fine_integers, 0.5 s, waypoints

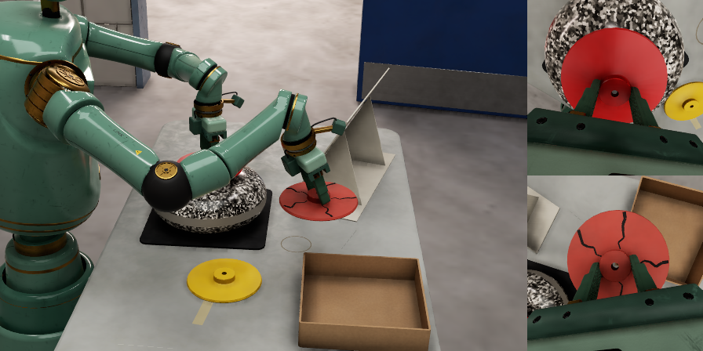R 580 -365 218, 35 7 -93, 15 -99 -2, 45. L 419 -35 158, 0 -1 -100, 16 -99 1, 46. Base. Camera 74 -1718 990, 25 86 -46, 96 -27 1
58046,-36480,21750,-30378,-2251,-5656,4516,41943,-3546,15818,31258,2518,-81,4553,0,0,0

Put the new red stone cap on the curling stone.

58039,-36473,21799,-30378,-2251,-5662,3521,41983,-3573,13973,31255,2523,-57,3557,4,-16,0
